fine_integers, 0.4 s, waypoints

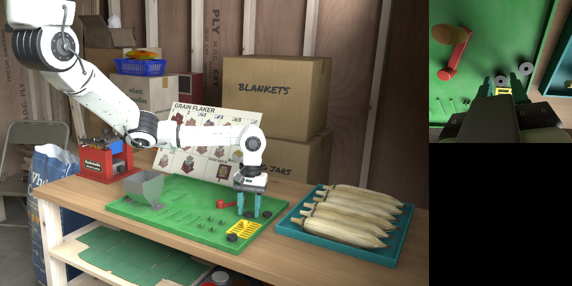R 735 -335 27, 0 0 -100, 25 -97 0, 41. Base. Camera -237 -798 544, 82 50 -27, 52 -85 2
73471,-33518,2747,-31153,-3981,38,4109,0,0,0

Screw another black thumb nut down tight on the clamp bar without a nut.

73560,-33522,2389,-31158,-3981,17,109,2,2,2
